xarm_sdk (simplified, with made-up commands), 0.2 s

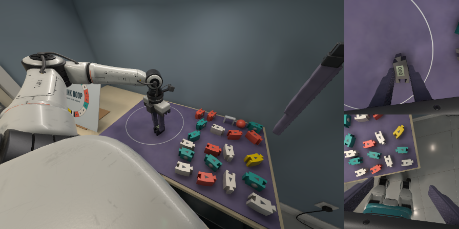R 371 -42 336, 0 0 -100, 0 -100 0, 128. L 370 410 51, 0 0 -100, 5 -100 0, 32. Base. Head 46 40. Camera 129 61 487, 53 55 -64, 72 -70 0
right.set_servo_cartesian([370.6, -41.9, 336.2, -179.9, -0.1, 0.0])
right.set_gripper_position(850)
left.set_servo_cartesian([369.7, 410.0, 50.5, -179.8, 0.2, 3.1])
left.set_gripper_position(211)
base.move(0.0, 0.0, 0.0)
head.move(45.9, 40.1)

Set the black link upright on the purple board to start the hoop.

left.set_servo_cartesian([369.7, 410.1, 64.1, -179.8, 0.1, 3.2])
left.set_gripper_position(140)
